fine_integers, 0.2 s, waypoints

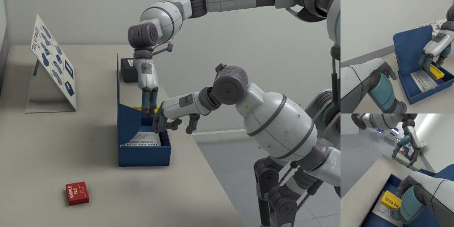R 685 84 127, -1 -1 -100, 0 100 -1, 35, tips 22 29 153, 30 85 154, 6 85 154. L 626 282 172, -1 -35 -94, -100 1 0, 51, tips 21 -9 153, 21 -107 155, 9 -54 93. Base. Camera 819 1204 772, -16 -85 -50, -99 13 10
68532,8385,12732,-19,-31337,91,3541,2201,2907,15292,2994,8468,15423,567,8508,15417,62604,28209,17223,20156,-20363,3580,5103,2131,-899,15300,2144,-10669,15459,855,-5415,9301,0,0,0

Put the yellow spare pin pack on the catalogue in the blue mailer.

70121,8295,11063,-26,-31420,68,2044,2313,4019,15085,2980,7768,15254,576,8137,15315,62598,28198,17226,20155,-20346,3551,5092,2104,-976,15298,2141,-10653,15458,871,-5459,9362,-7,-4,3
